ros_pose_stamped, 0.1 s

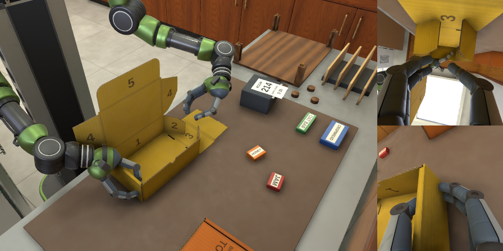R 549 -50 49, 71 31 -64, 11 -94 -33, 6, tips 0 -15 143, 12 5 143, -12 12 145. L 467 237 112, 1 -92 -40, 100 4 -7, 27, tips 0 23 145, 12 -21 147, -12 -21 147. Base. Camera 995 -258 733, -54 49 -68, 67 74 0
right_pose: {position: {x: 0.5491, y: -0.0500, z: 0.0494}, orientation: {x: -0.904, y: 0.012, z: -0.389, w: 0.175}}
right_gripper: {position: 0.0061}
right_thumb: {thumb_x: 0.0000, thumb_y: -0.0147, thumb_z: 0.1435}
right_index: {index_x: 0.0115, index_y: 0.0051, index_z: 0.1433}
right_middle: {middle_x: -0.0115, middle_y: 0.0118, middle_z: 0.1450}
left_pose: {position: {x: 0.4673, y: 0.2366, z: 0.1119}, orientation: {x: 0.564, y: 0.617, z: -0.400, w: 0.375}}
left_gripper: {position: 0.0270}
left_thumb: {thumb_x: 0.0000, thumb_y: 0.0227, thumb_z: 0.1455}
left_index: {index_x: 0.0115, index_y: -0.0214, index_z: 0.1466}
left_middle: {middle_x: -0.0115, middle_y: -0.0214, middle_z: 0.1468}
base: {forward: 0.0000, left: 0.0000, turn_left: 0.000}

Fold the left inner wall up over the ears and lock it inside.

right_pose: {position: {x: 0.5490, y: -0.0502, z: 0.0494}, orientation: {x: -0.904, y: 0.011, z: -0.389, w: 0.176}}
right_gripper: {position: 0.0004}
right_thumb: {thumb_x: 0.0000, thumb_y: -0.0026, thumb_z: 0.1382}
right_index: {index_x: 0.0115, index_y: -0.0040, index_z: 0.1392}
right_middle: {middle_x: -0.0115, middle_y: 0.0060, middle_z: 0.1424}
left_pose: {position: {x: 0.4677, y: 0.2451, z: 0.1065}, orientation: {x: 0.571, y: 0.633, z: -0.359, w: 0.379}}
left_gripper: {position: 0.0347}
left_thumb: {thumb_x: 0.0000, thumb_y: 0.0264, thumb_z: 0.1455}
left_index: {index_x: 0.0115, index_y: -0.0258, index_z: 0.1466}
left_middle: {middle_x: -0.0115, middle_y: -0.0257, middle_z: 0.1468}
base: {forward: 0.0000, left: -0.0001, turn_left: 0.000}
